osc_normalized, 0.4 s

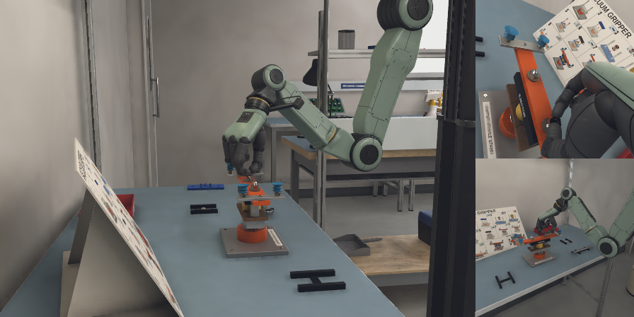R 498 263 156, 0 0 -100, 51 86 0, 2, tips 22 40 128, 25 69 131, 8 53 76, -13 50 69. Base. Camera 415 1386 389, 9 -98 -17, -100 -9 -1

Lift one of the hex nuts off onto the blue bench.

[-0.001, -0.001, 0.042, 0.000, 0.000, 0.000, 1.00, 0.000, 0.018, -0.004, -0.006, -0.009, -0.003, 0.000, 0.000, 0.000, 0.000, 0.004, -0.007, 0.000, 0.000, 0.000]
